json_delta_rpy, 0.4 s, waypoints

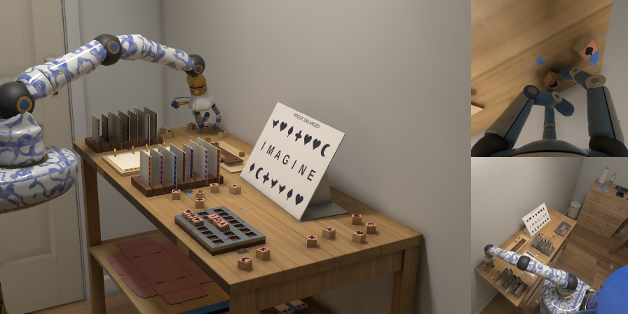R 743 195 20, 26 21 -94, 75 57 33, 40, tips 0 27 101, 24 14 147, -25 14 146. Base. Camera -290 -1939 679, 45 84 -31, 88 -48 0

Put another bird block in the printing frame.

{"arm": {"position": {"x": -0.1, "y": -0.1, "z": 0.3}, "rotation": {"roll": 0.0, "pitch": 0.1, "yaw": 0.0}, "grip": 0.23, "thumb": {"thumb_x": 0.0, "thumb_y": 0.5, "thumb_z": -1.2}, "index": {"index_x": -6.0, "index_y": -4.0, "index_z": -1.0}, "middle": {"middle_x": 6.0, "middle_y": -3.0, "middle_z": 0.0}}, "base": {"forward": 0.0, "left": -0.1, "turn_left": 0.0}}
